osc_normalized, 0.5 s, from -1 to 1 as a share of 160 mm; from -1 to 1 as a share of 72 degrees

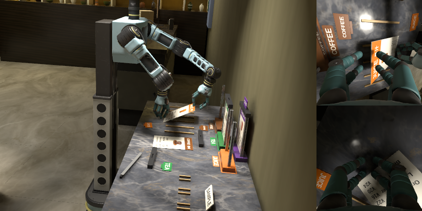R 236 43 18, 1 0 -100, 69 72 1, 14, tips 18 -15 131, 19 15 131, -19 12 130, -19 -15 131. L 458 15 119, -34 -1 -94, -94 -1 34, 29, tips 19 23 131, 19 -23 131, -19 -23 131, -19 23 131. Base. Camera 407 -1900 782, -9 94 -34, 99 12 5

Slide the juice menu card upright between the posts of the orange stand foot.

[-0.002, -0.002, 0.001, 0.000, 0.000, 0.000, 0.74, 0.000, 0.000, 0.000, 0.000, 0.000, 0.000, 0.000, 0.022, 0.004, 0.000, 0.000, 0.000, -0.097, -0.002, -0.082, 0.000, 0.000, 0.000, 0.48, 0.000, 0.000, 0.000, 0.000, 0.000, 0.000, 0.000, 0.000, 0.000, 0.000, 0.000, 0.000, 0.000, 0.000, 0.000]
